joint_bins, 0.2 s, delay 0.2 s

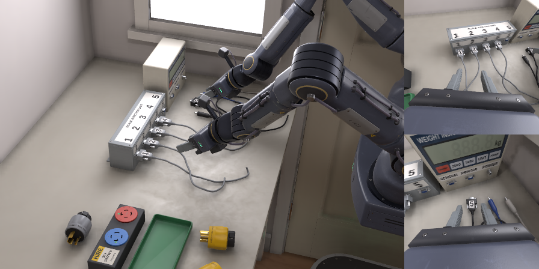R joints -8 59 -5 92 50 -29 132, 664 -165 51, 73 -13 -67, -18 -98 0, 44. L joints 15 43 15 109 16 -18 128, 602 165 112, 72 -22 -65, -29 -96 0, 44. Torso joints 535. Camera 185 1308 1058, 25 -76 -60, -94 -33 3

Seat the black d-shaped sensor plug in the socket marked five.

129 138 124 114 130 134 126 102 128 128 128 128 128 128 128 103 128
